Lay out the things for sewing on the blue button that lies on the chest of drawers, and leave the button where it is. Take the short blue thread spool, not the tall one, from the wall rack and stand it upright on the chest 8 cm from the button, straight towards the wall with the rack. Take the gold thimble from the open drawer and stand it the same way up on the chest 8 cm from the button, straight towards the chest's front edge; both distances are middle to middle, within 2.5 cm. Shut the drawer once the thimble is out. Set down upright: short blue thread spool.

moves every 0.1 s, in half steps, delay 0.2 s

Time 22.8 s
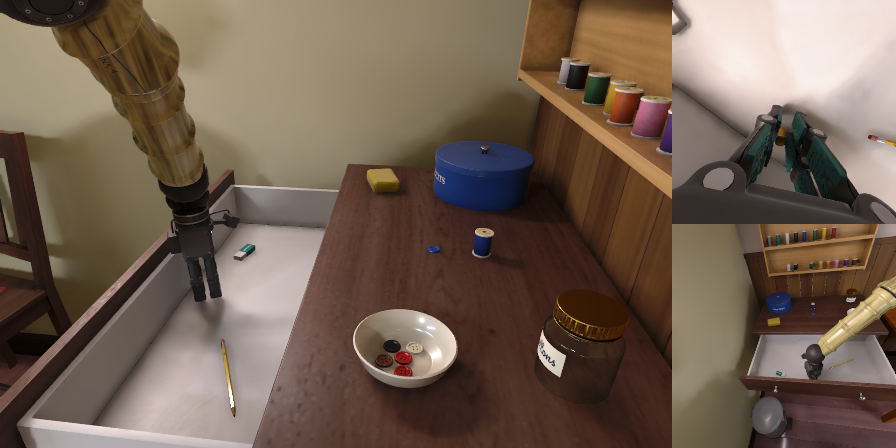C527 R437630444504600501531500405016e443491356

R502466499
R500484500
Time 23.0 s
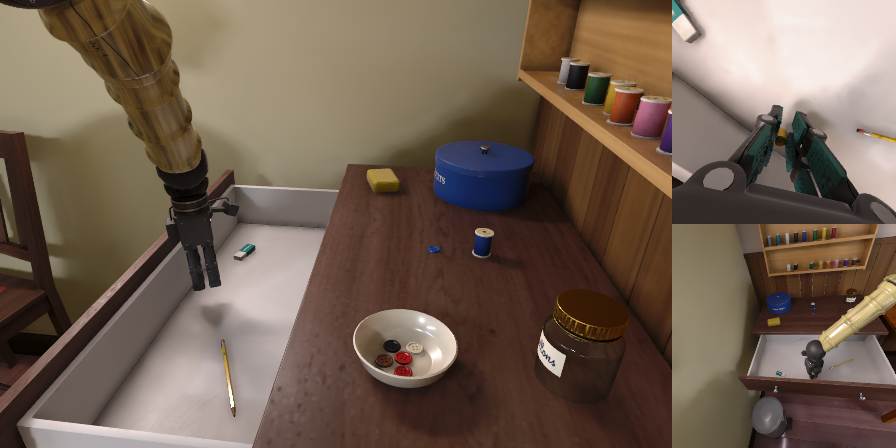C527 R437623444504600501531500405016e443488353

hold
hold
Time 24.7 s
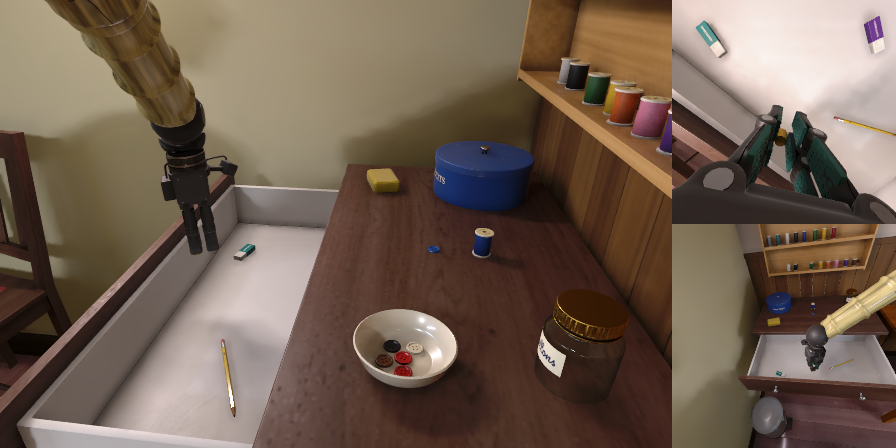C527 R438604444504600501531500405016e439479344

R567440491
R591468486
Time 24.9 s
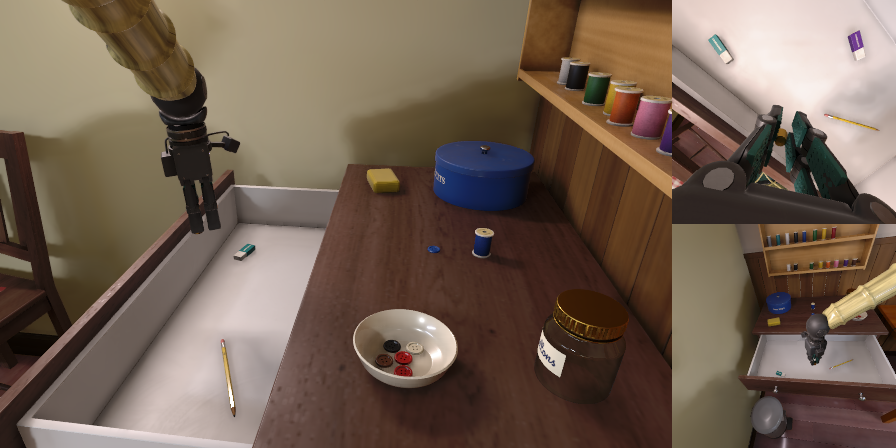C527 R442590443504600501531500405016e437474339

R601490485
R601500485499498498500
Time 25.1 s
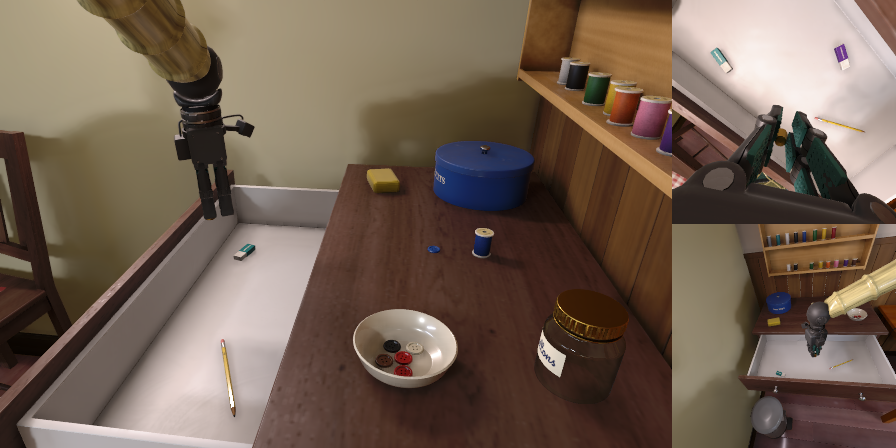C527 R450585442503600502531501405016e437474334

R599502485
R601502485
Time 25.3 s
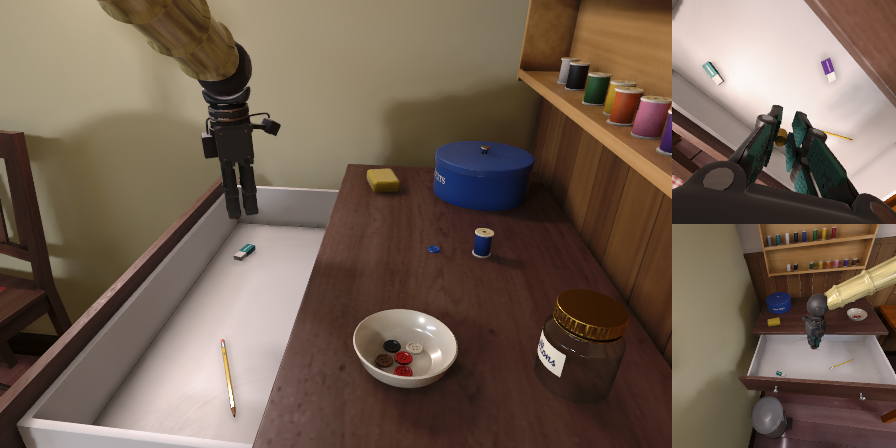C527 R462584440502600501531501405016e439477332

R603500484
R603502484
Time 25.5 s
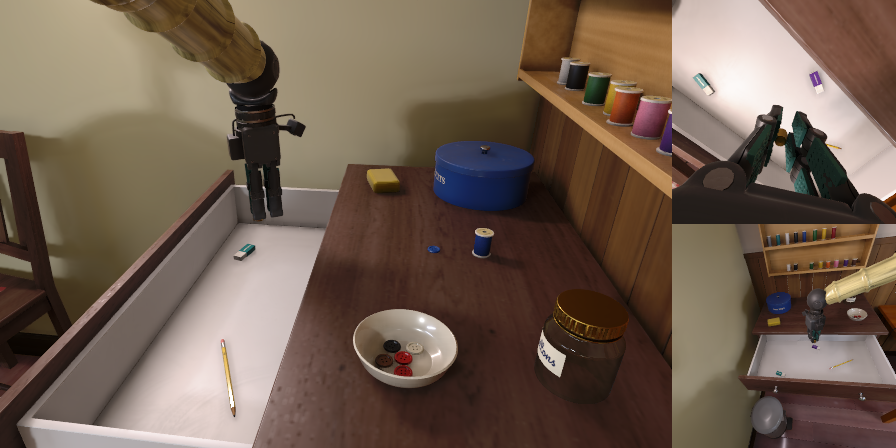C527 R473584438503600501531500405016e440480331

R601502485
R598500483499498498500
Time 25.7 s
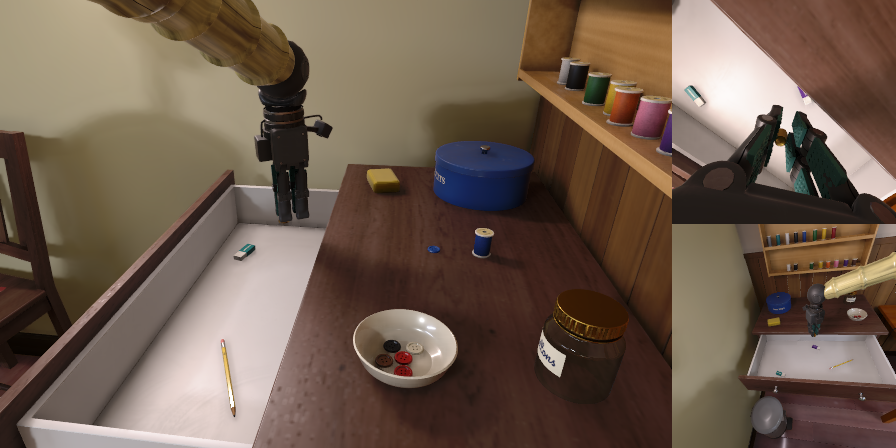C527 R484584436502600501531500405016e442483330

R601500485
R599502485
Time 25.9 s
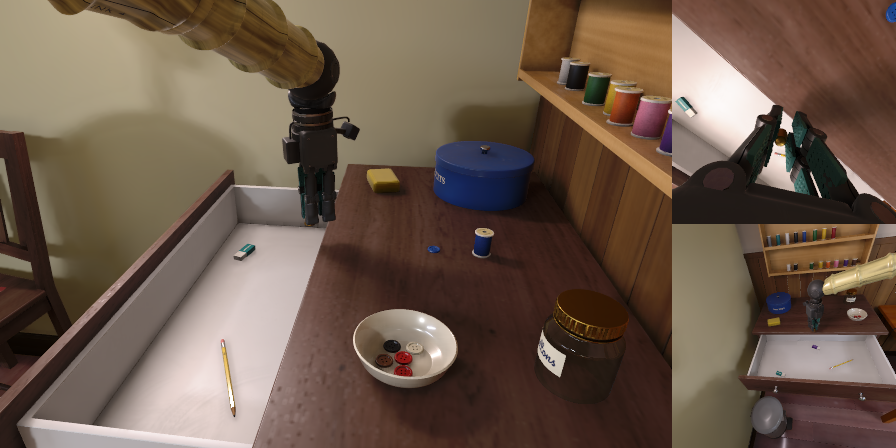C527 R496585434502600501532500405016e444487331

R595502487
R586502486
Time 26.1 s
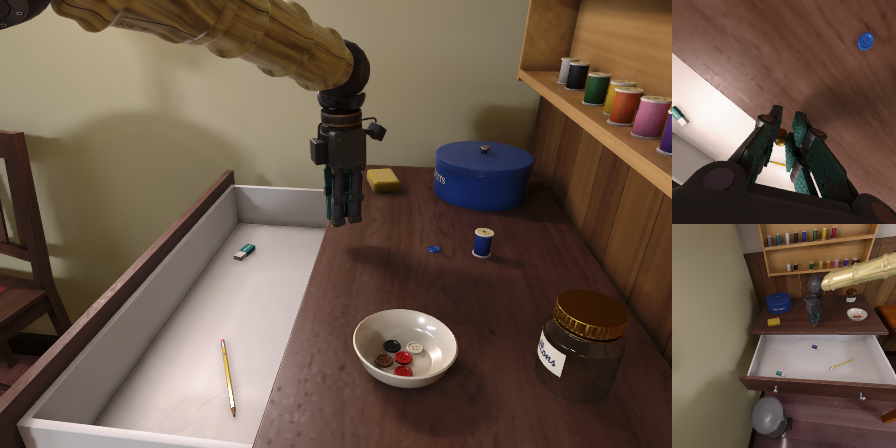C527 R507585433502600501532500405016e445490333

R567508491501498497500
R545518494
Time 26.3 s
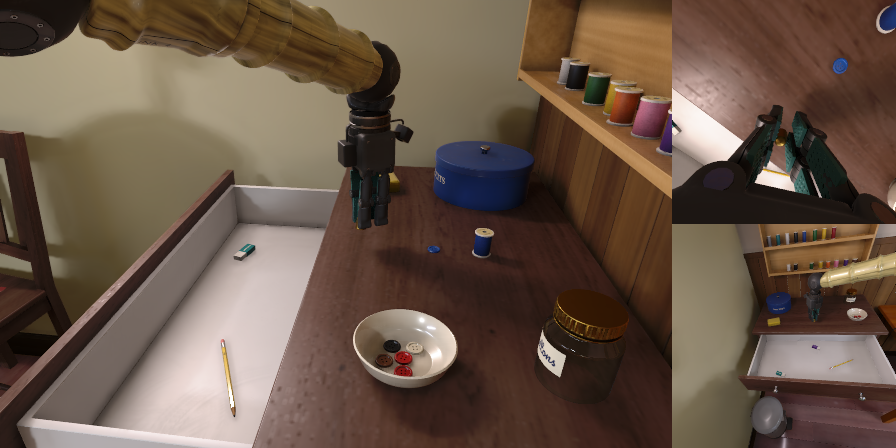C527 R517585431502600501532500405016e447494336

R523532498499500498500
R506538500
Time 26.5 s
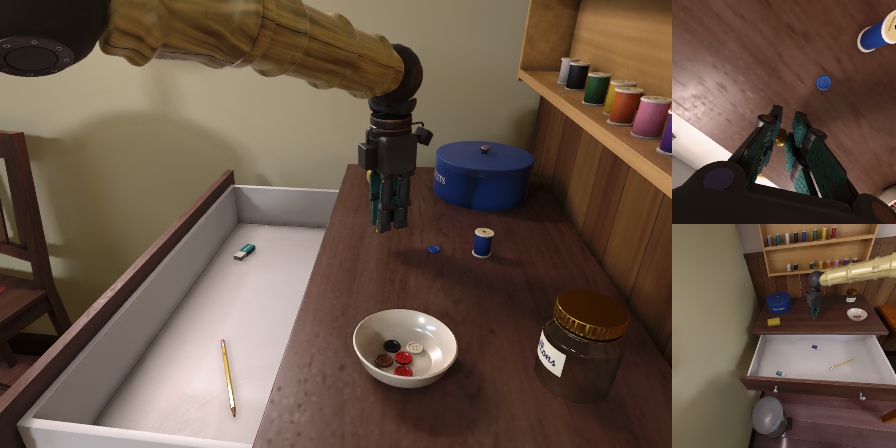C527 R523586430502600502533501406016e448498338

R500530500
R498518501
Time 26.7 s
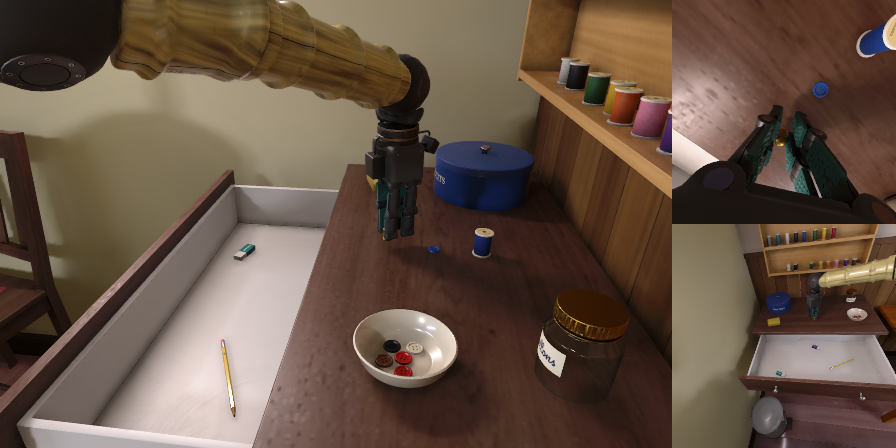C527 R526590429503600501533500406016e449501340

R498508501
hold
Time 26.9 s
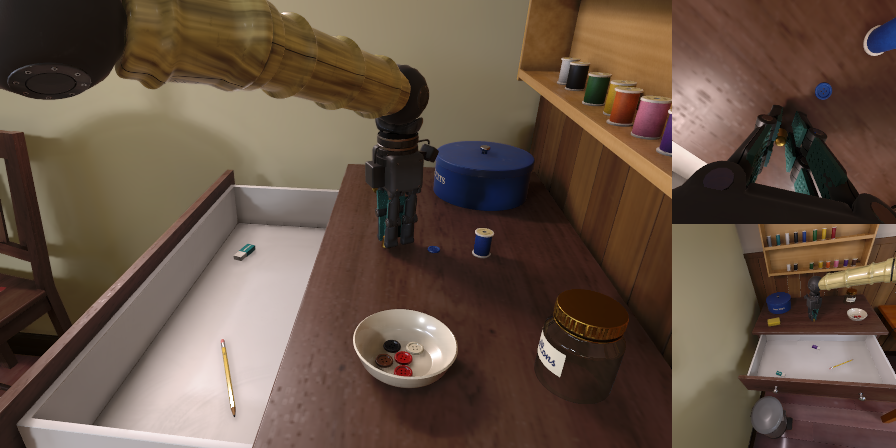C527 R526593429503600501533500406016e449502340

hold
R498502501500500500518
hold
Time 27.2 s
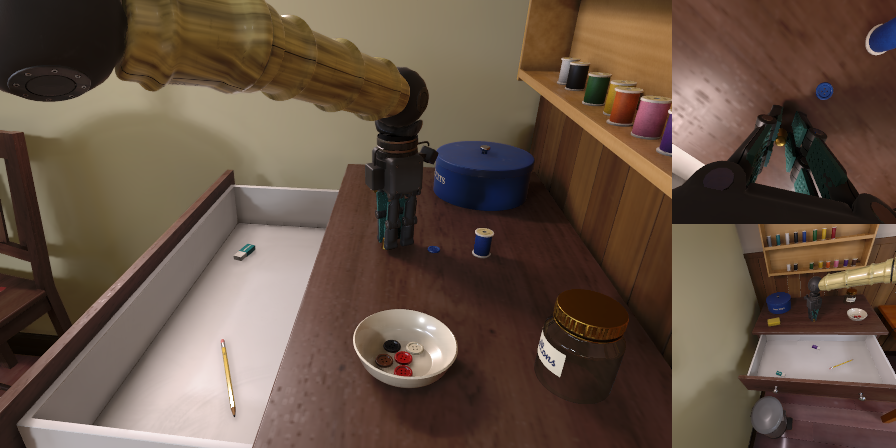C527 R526594429503600501533500406016e449503340

hold
hold
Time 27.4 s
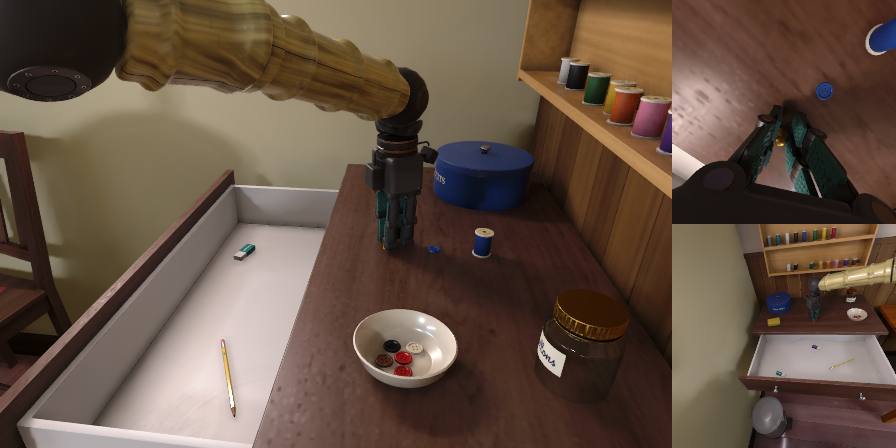C527 R526594429503600501533500406016e449503340

R498492501
R498480501
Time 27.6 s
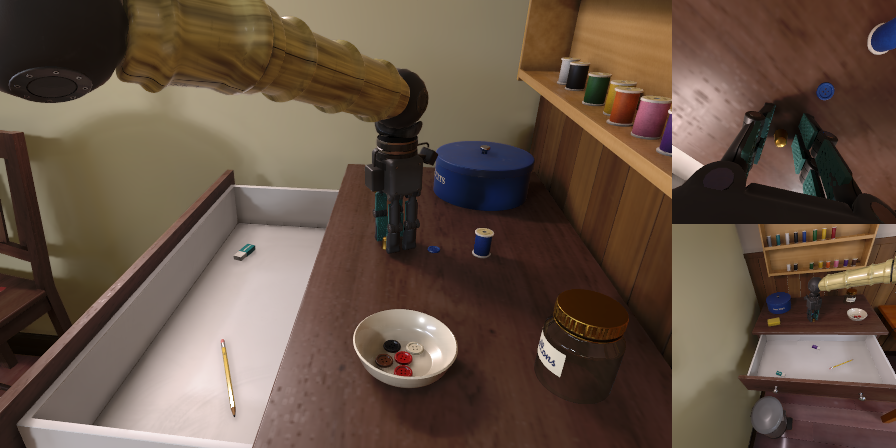C527 R526594429503600501533500406034e450503340

R494468502
R484456504501500497500
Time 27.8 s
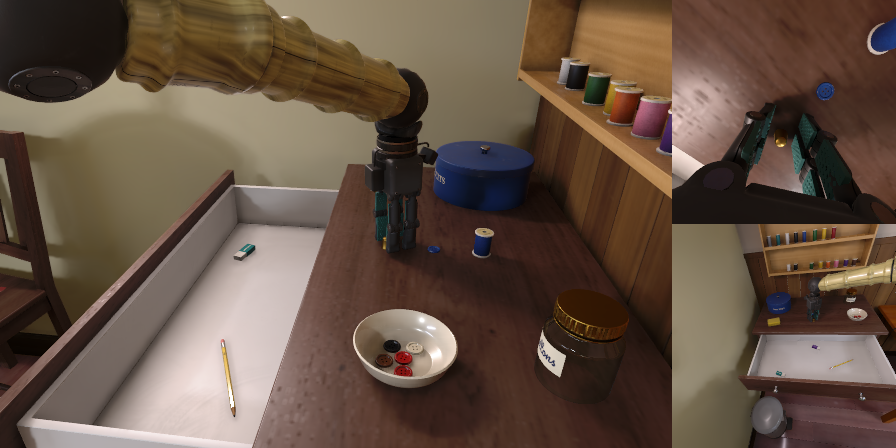C527 R526594429503600501533500406034e449503340

R467462508502502493496
R445480512502504489500
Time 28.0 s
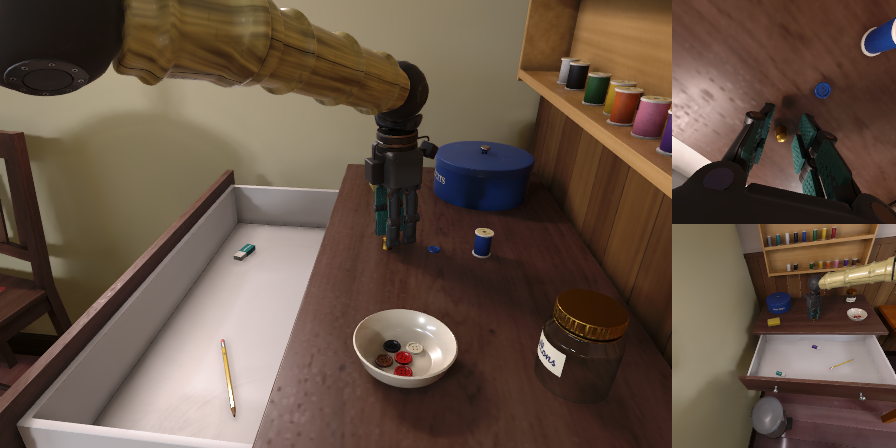C527 R526591429503600501533500406034e449501340

R425496517503504486495
R409502520503506484500
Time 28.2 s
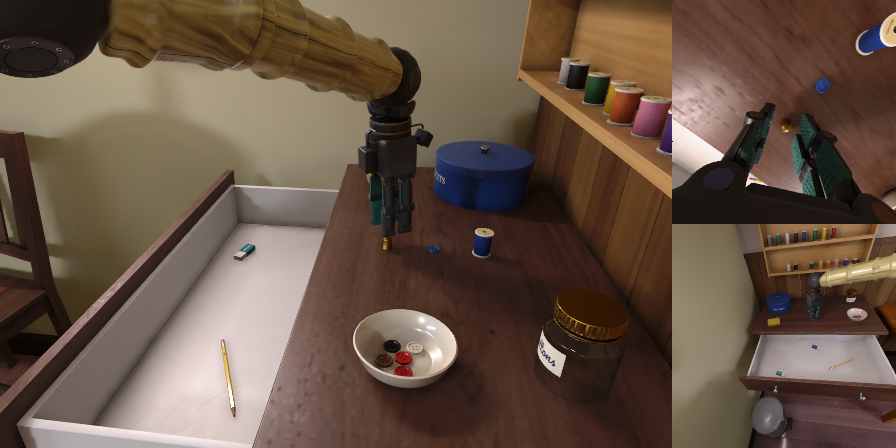C527 R522586430506600502532500405032e448497337

R401502521504506482496
R400502524503506480500
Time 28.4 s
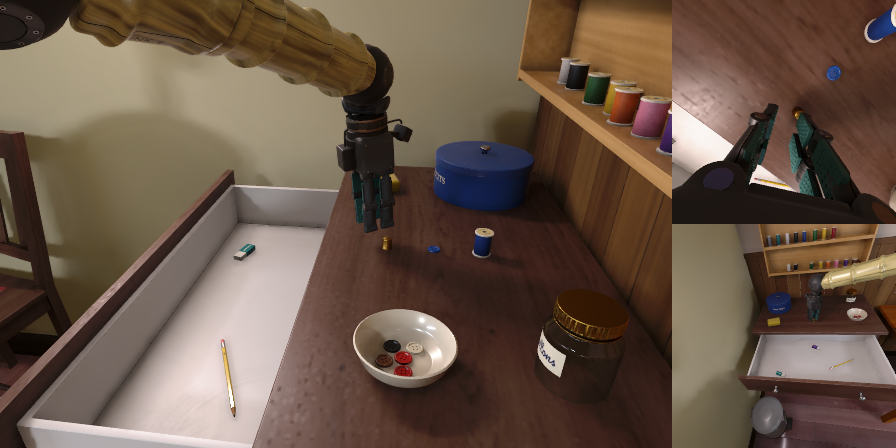C527 R514586432511599503531500405027e446492333

R400504524504506482497
R402504523504506482500
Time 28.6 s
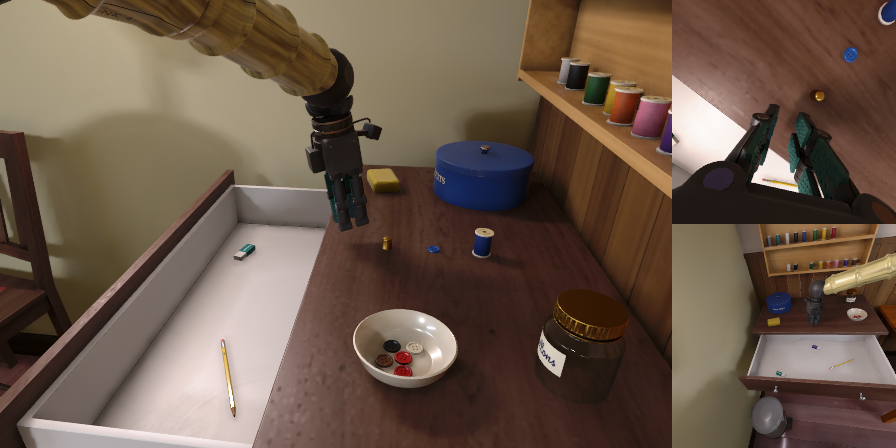C527 R503586434519598504528499404023e443486331

R401504521504506482500
R399502522504506482500
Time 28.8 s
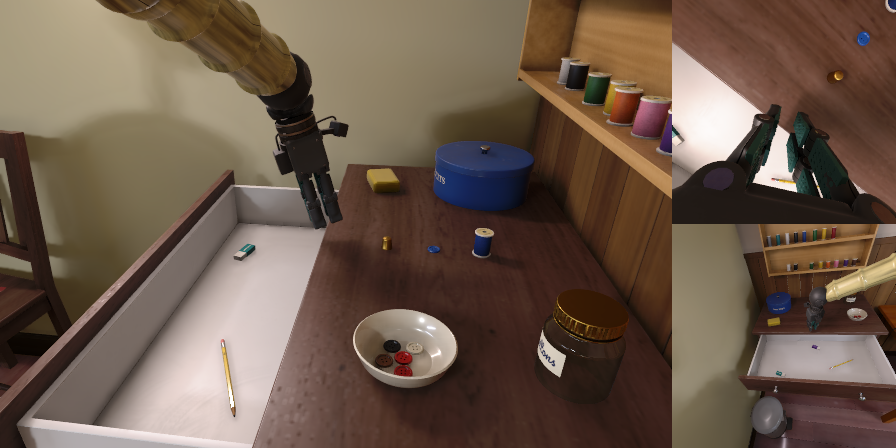C527 R492587437527596505526498403020e440479332

R400504524502506482497
R400504524502508482500
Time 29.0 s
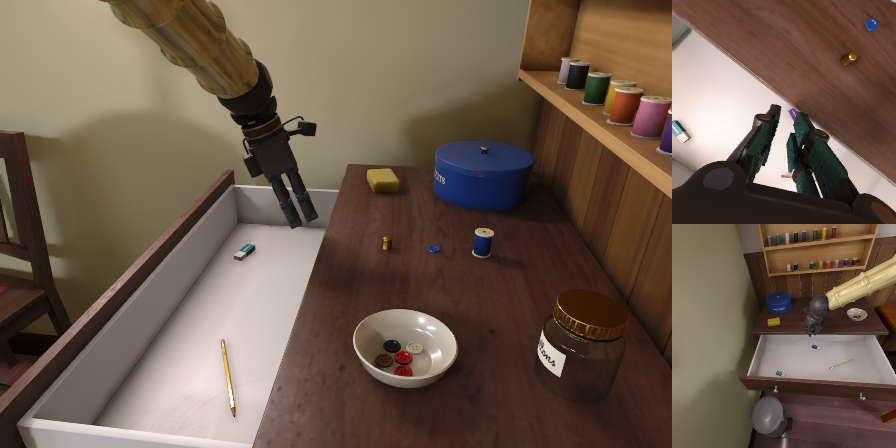C527 R482587439534594506523498403020e436473335

R402504523504508482496
R401504521504506482500
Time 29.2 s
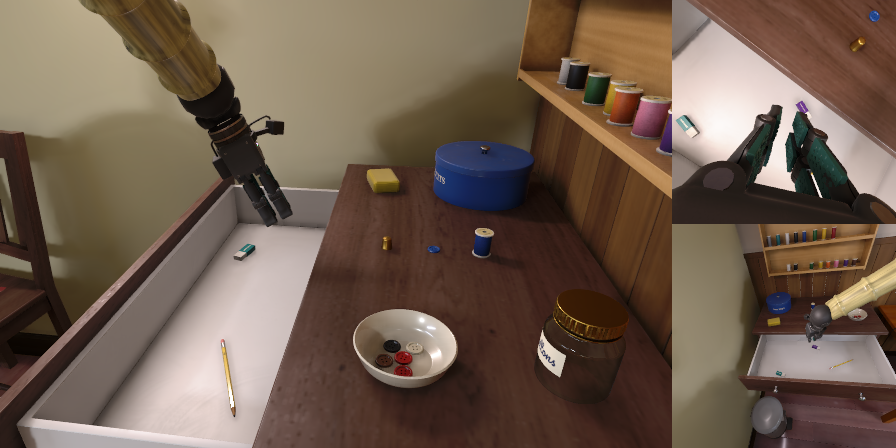C527 R470588442541591506521497402017e432467340

R401504521504506482497e464472571
R400504524504506482500e462478578
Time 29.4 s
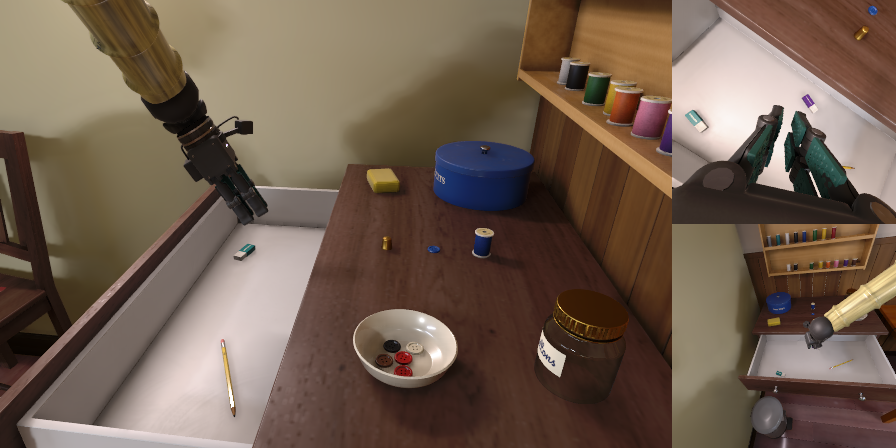C527 R459588444548587506518497402013e428462347

R400504524504506482500e459482585
R402504523503508480500
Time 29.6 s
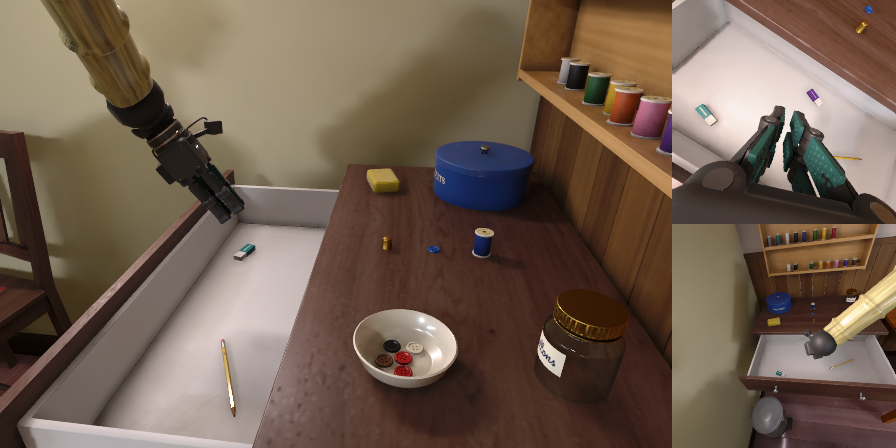C527 R448588446555583507516498401010e424458355

R402504523503508480497
R401506521504506482500
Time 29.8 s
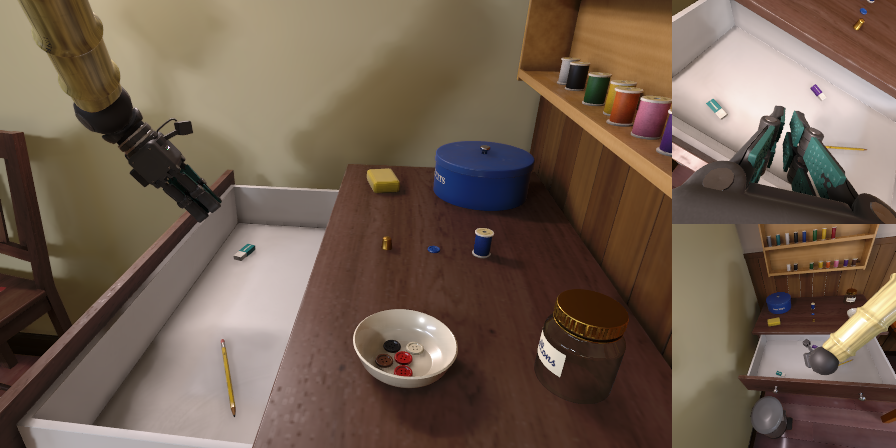C527 R437589449561579507513498401010e419456364

R401510521504506482495
R406514522502506482500
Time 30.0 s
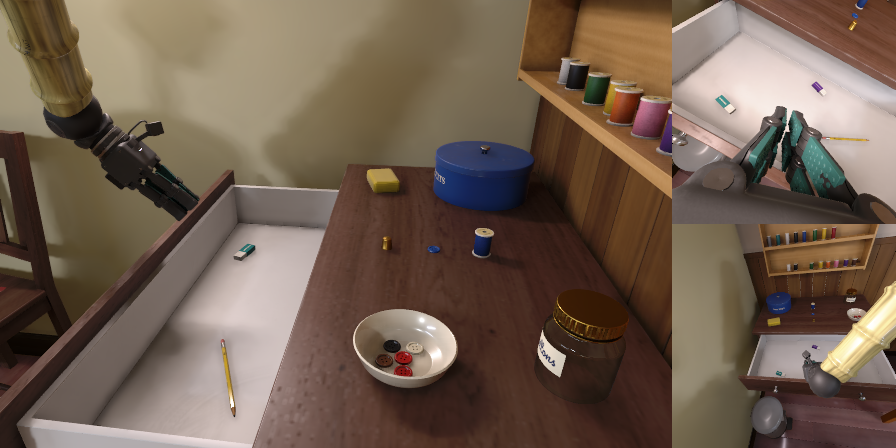C527 R426589452567574506510499401004e413455375

R421536518501506485500
R449566512502504489500
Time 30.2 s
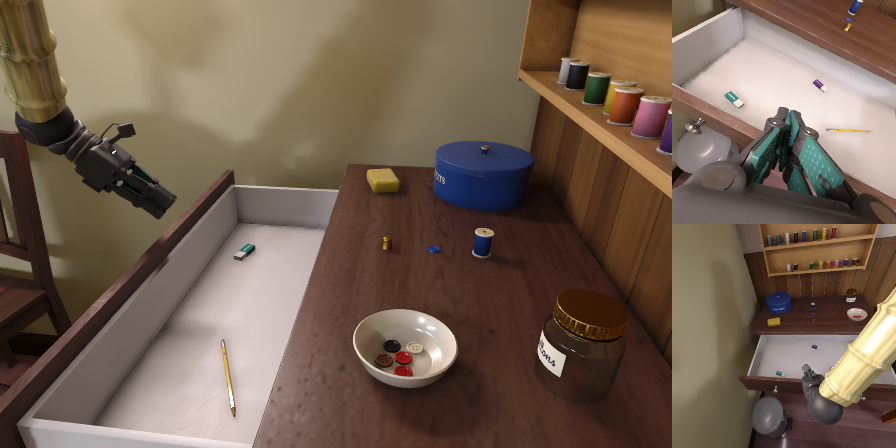C527 R415590454573568506508500400000e407454386

R475582507
R494582502
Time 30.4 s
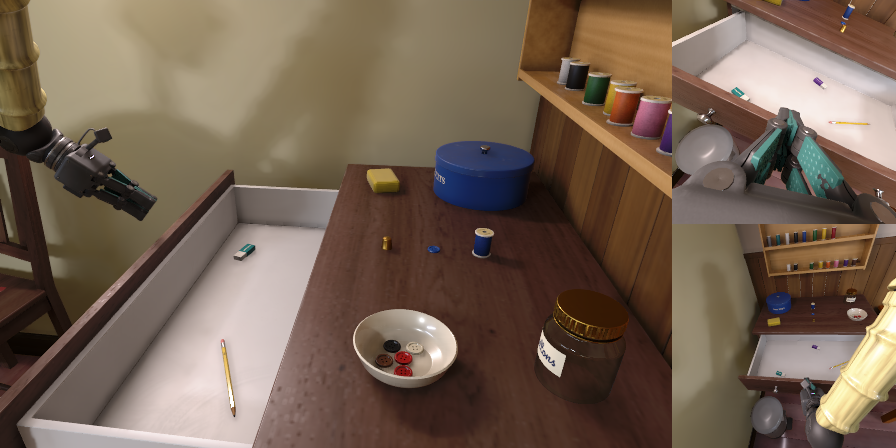C527 R406593456577564504506500400000e401457398

R501566497500500500500e504550541
R502544499
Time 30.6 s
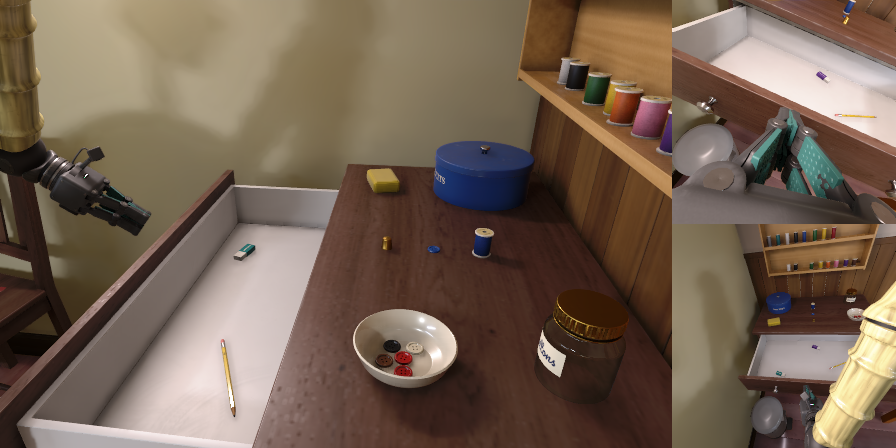C527 R403603457579562504505500400000e400464407

R500522500
R500508500
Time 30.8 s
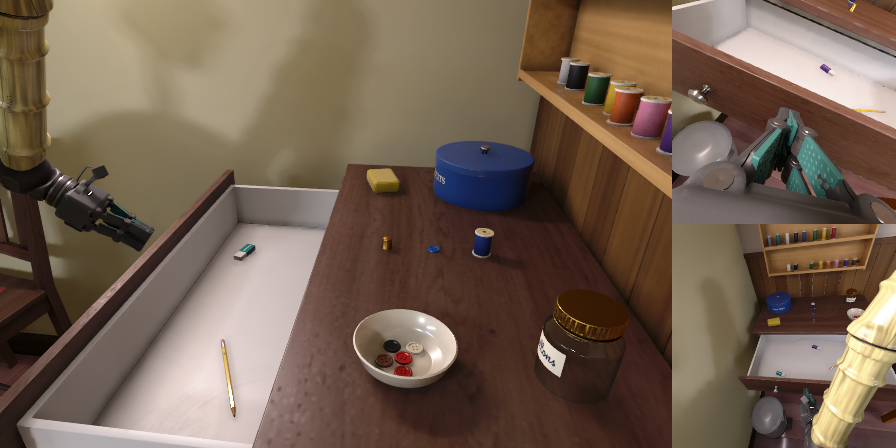C527 R403611457579562504505500400000e400470412

hold
hold
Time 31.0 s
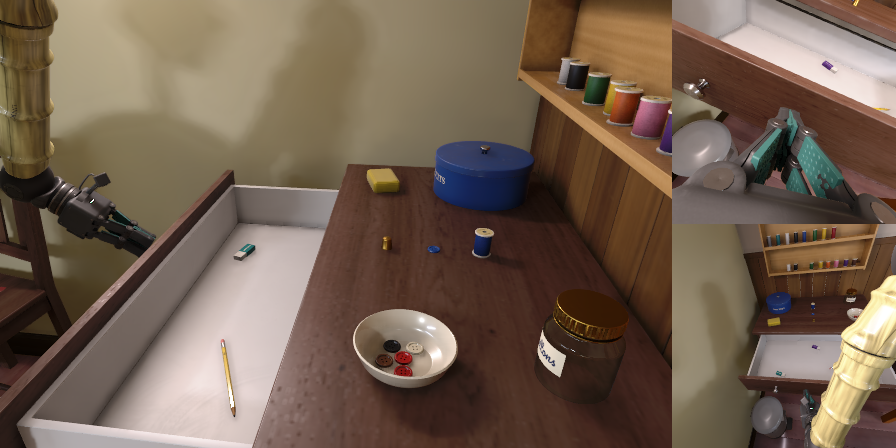C527 R403613457579562504505500400000e401473414

R508498499
R520498497
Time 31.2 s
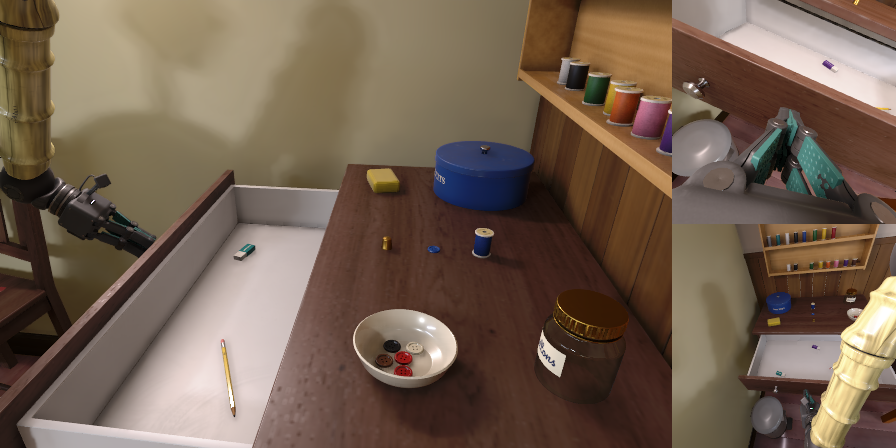C527 R403614457579562504505500400000e401473414

R526498497
R532498495
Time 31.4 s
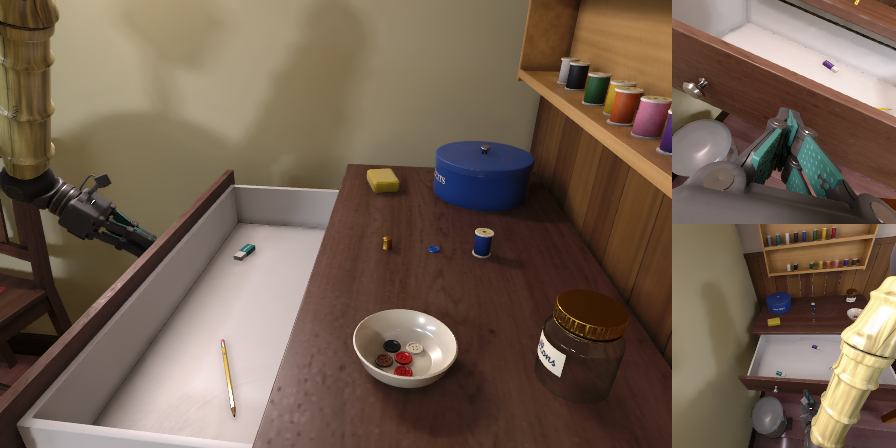C527 R404614457579562504505500400000e401473414

R542498493499500498500
R555500493
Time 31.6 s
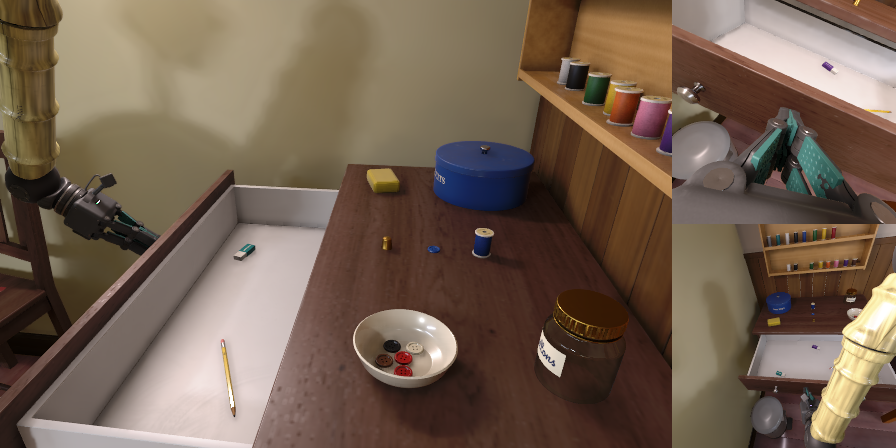C527 R407613456578562504505500400000e402472412

R576500492501500496500
R588500489
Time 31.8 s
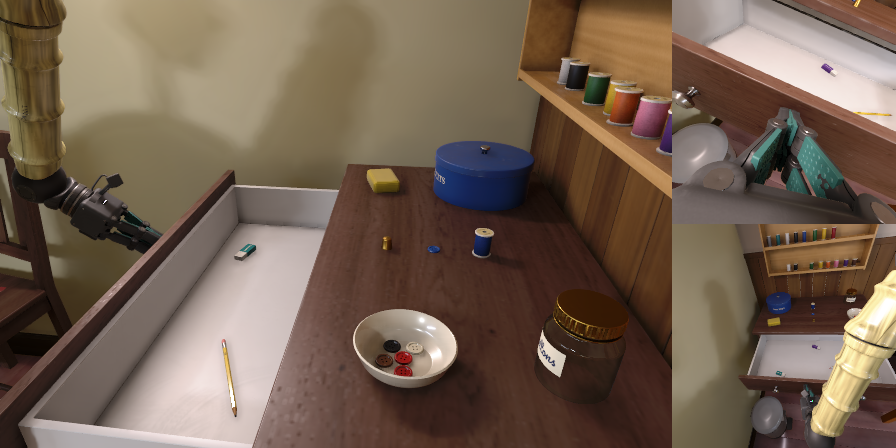C527 R411613456579562504505500400000e404472410

R591500488501502496500e526498471
R591500488500502494500
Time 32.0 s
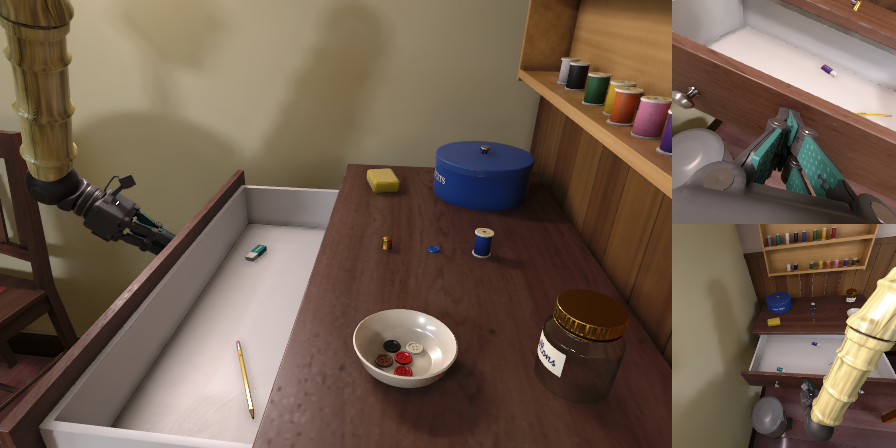C527 R419613455579561504505500400000e407472407

R590500489500500494500
R590500489501500496500
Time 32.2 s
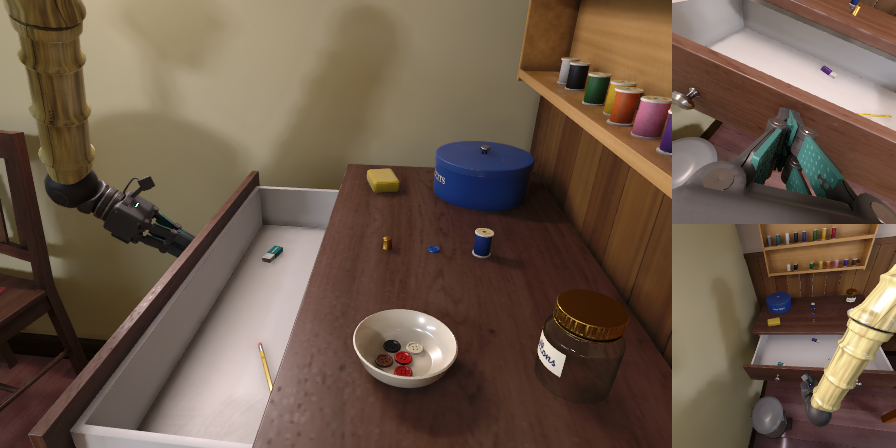C527 R426614454580560504505500400000e410472404

R591498488501500496500
R590500489501500496500
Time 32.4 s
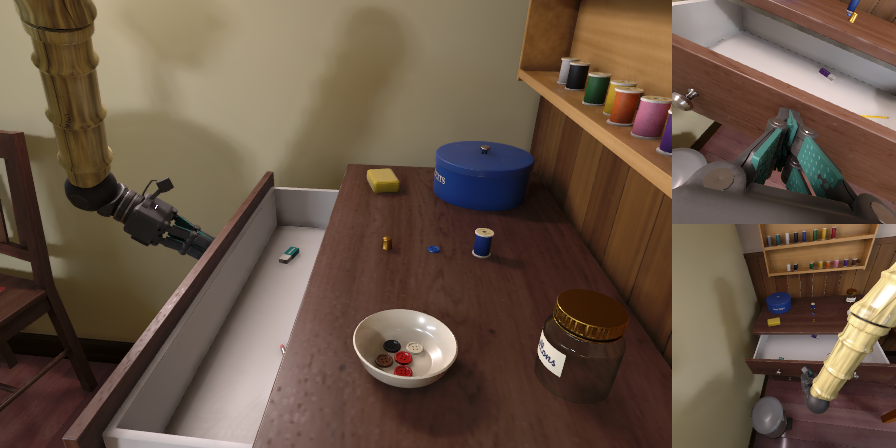C527 R438614452582558504505500400000e413473401

R590500489500500494500e521508475
R589500487e518508479
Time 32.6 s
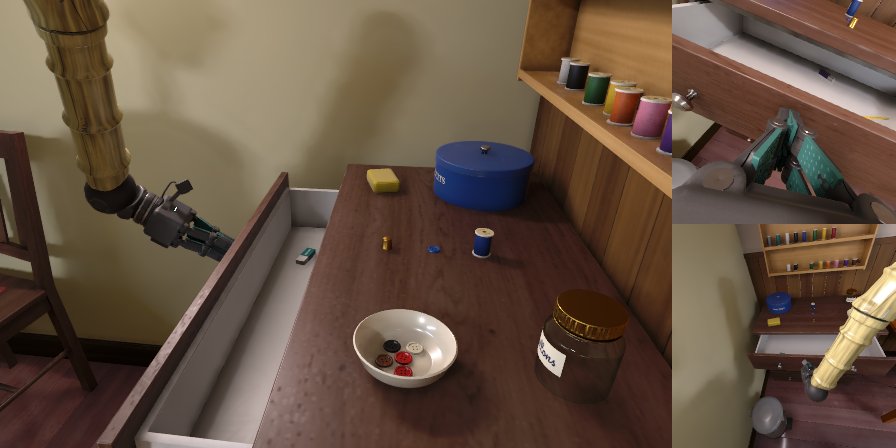C527 R446614451582557504505500400000e416473397

R590500489501500496500
R590500489501500496500
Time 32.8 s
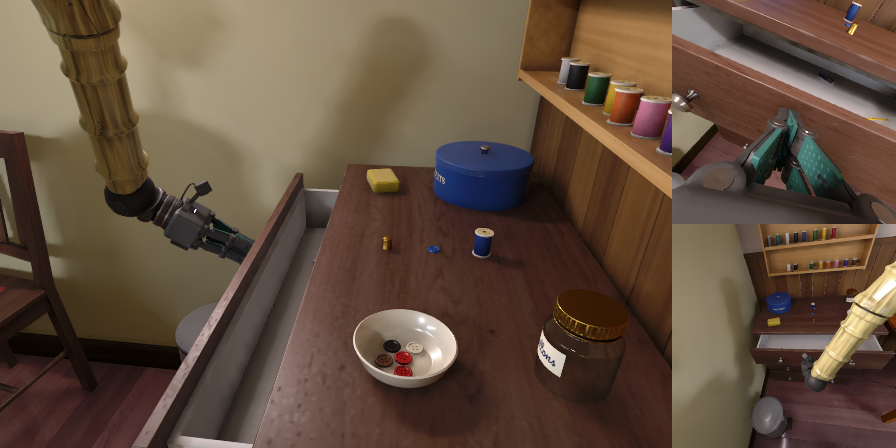C527 R458614450584555504505500400000e419475394

R588500489501500496500
R583498489501500496500
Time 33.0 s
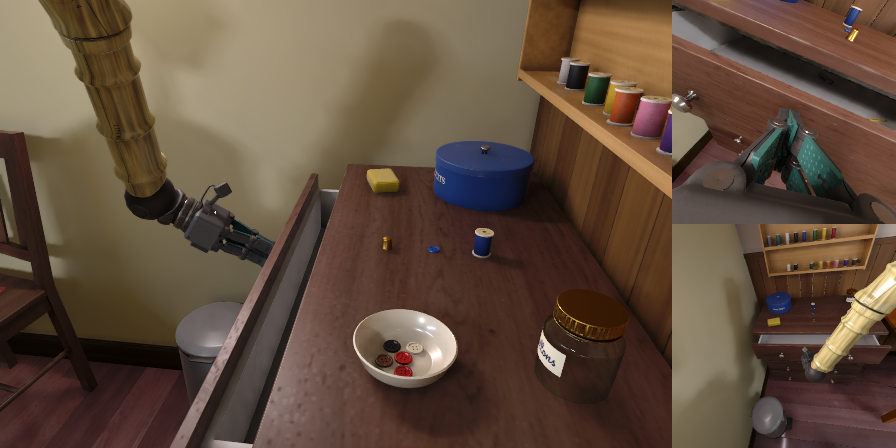C527 R468614448584553504505500400000e421476392

R571498491501500496500e515512488
R557498492
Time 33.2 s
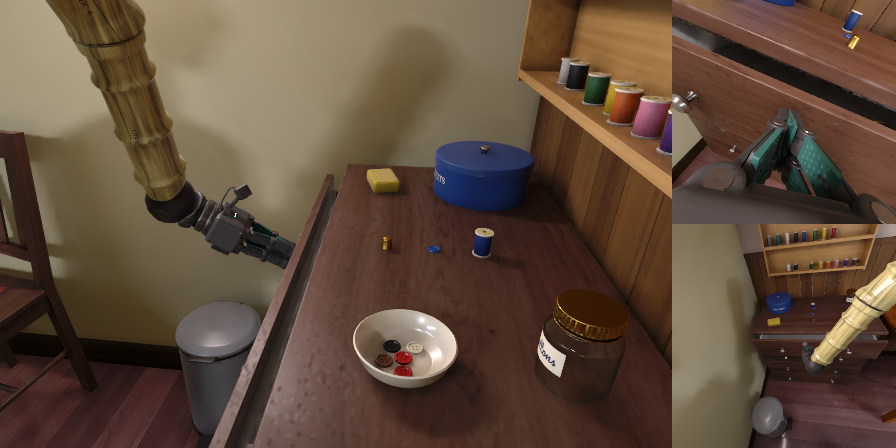C527 R478614447585552504505500400000e424477389

R535500496
R521500499
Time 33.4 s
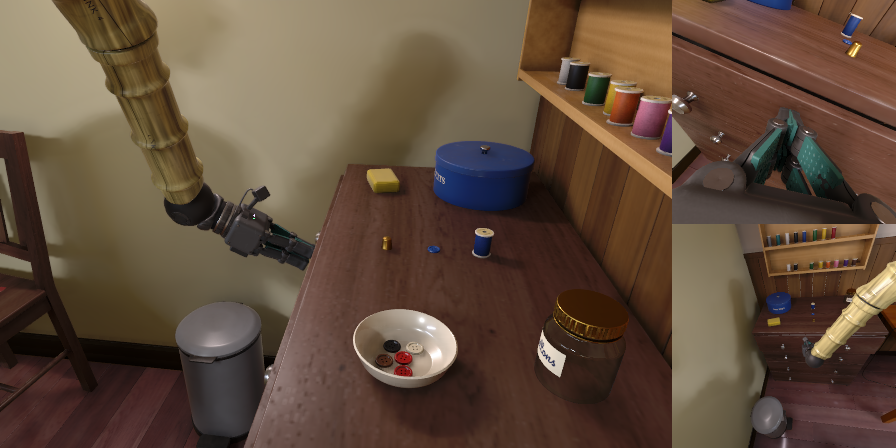C527 R486614446586551504505500400000e426479387

R515498499499500498500
R515498499
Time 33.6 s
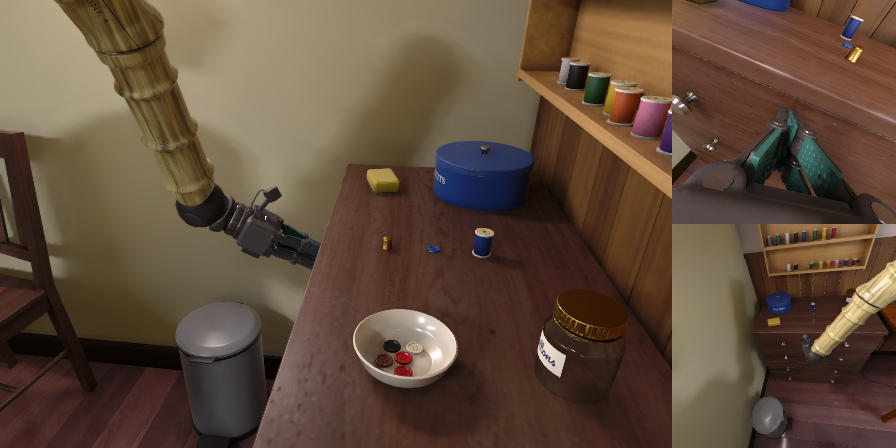C527 R491614445586551504505500400000e427480386

R521498499
R525498497
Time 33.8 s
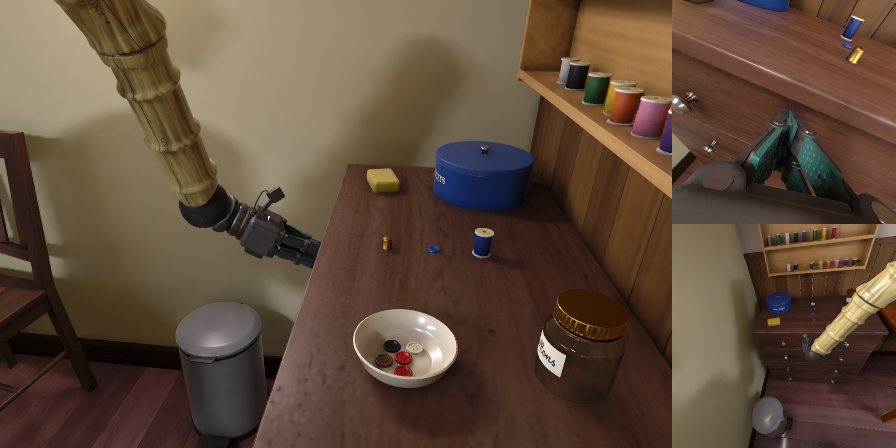C527 R492614445586551504505500400000e428480386

hold
R525498499
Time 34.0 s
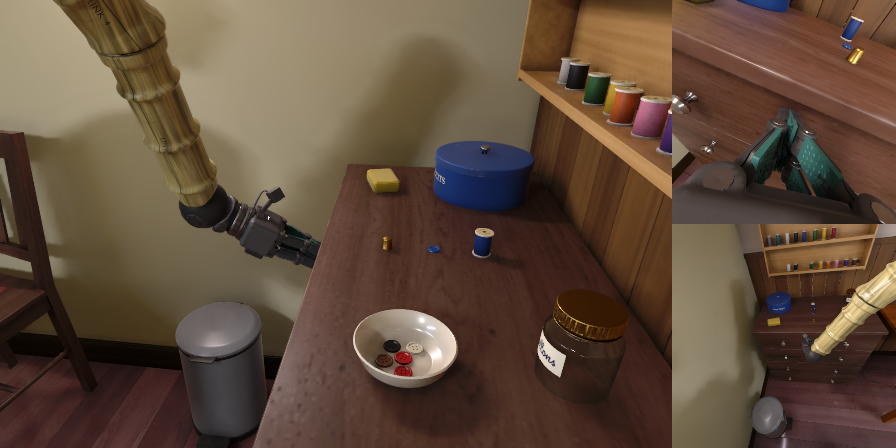C527 R492614445586550504505500400000e428480386

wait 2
R516496498500500500510
R504496501500500500512
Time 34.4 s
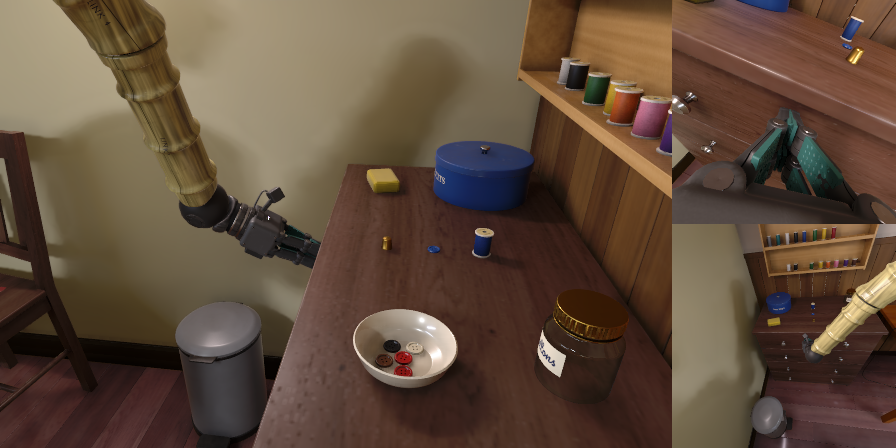C527 R492614445586550504505500400000e428480386

R480492503
R453488506500500500521
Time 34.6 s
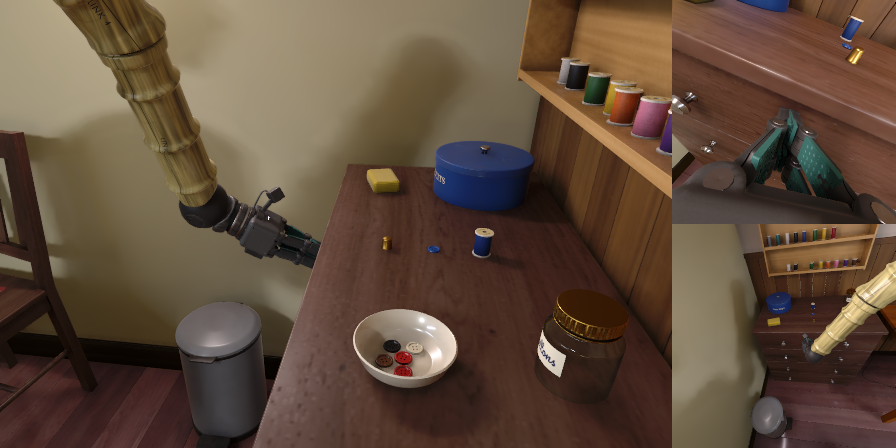C527 R491614445586550504505500400001e428480386

R435480509e475474513
R437472508500500500535e473468512
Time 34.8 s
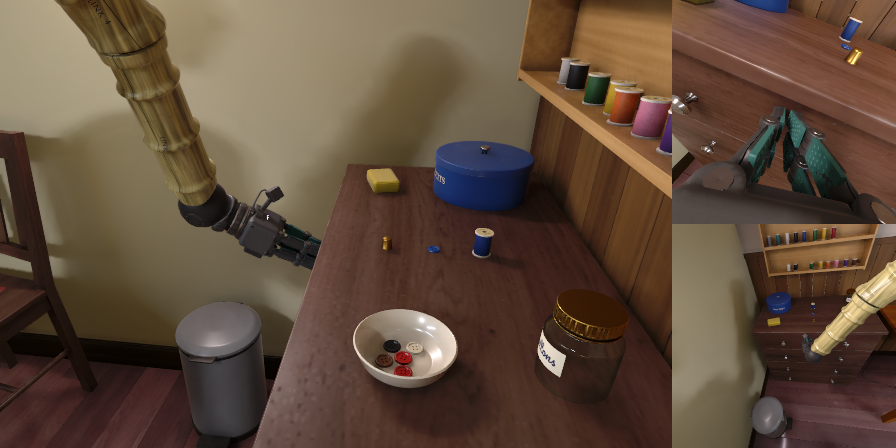C527 R491614445586550504505499400010e427479386

R451468505e476466504
R463464505500500500534e478466497
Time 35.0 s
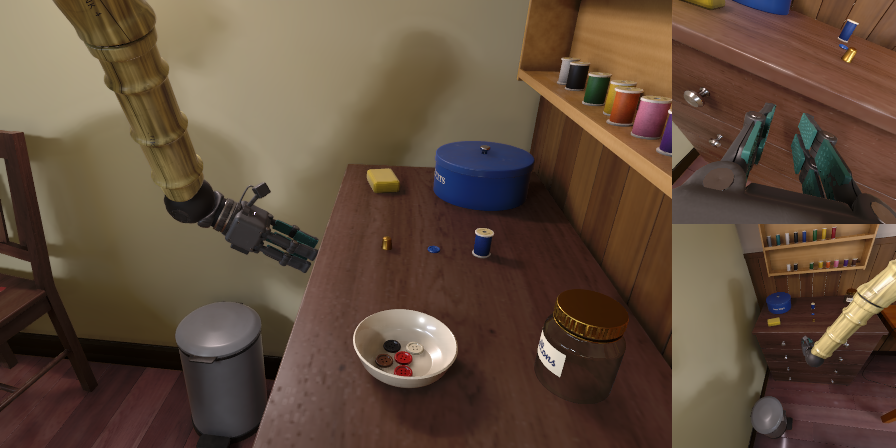C527 R483612446586550504505500400034e425477387

R470464505e479468495
R472462504500500500520e479468495
